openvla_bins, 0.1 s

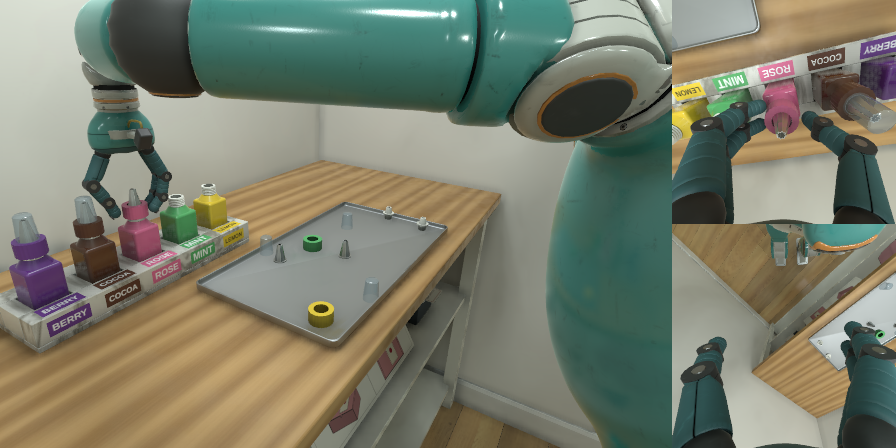R 414 -253 655, -3 92 39, -95 9 -30, 126, tips 0 -75 146, 12 74 147, -12 74 147. L -321 -30 663, -4 92 39, -71 25 -66, 39, tips 0 29 145, 12 -27 147, -12 -27 147. Base. Camera 1170, 3 -92 -39

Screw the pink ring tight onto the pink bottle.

128 128 128 128 128 128 255 128 128 128 128 128 128 128 128 128 128 128 128 128 128 128 63 128 126 128 128 130 128 128 130 128 128 128 128
